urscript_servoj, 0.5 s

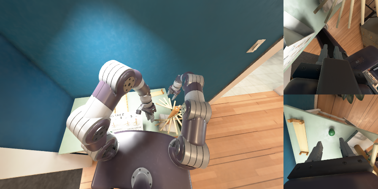R joints 8 64 14 61 7 47 -143, 547 -239 155, -9 11 -99, -77 -64 0, 56. L joints -31 14 37 104 36 47 -40, 253 -39 293, -42 -25 -87, -55 -69 47, 24. Torso joints 805. Base. Camera 15 4 930, 57 4 -82, 8 -100 0
servoj([0.1439, 1.1096, 0.2501, 1.0628, 0.1255, 0.8221, -2.4979]) # right
rq_move(104) # right
servoj([-0.5414, 0.2403, 0.6415, 1.8070, 0.6355, 0.8200, -0.6965]) # left
rq_move(190) # left
set_torso([0.805])
set_base([0.000, 0.000, 0.0000])

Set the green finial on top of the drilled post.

servoj([0.1665, 1.3479, 0.1993, 0.9345, 0.1987, 0.8070, -2.5035]) # right
servoj([-0.5415, 0.2485, 0.6192, 1.8221, 0.6354, 0.8211, -0.6963]) # left
set_torso([0.803])
set_base([0.000, 0.000, 0.0001])
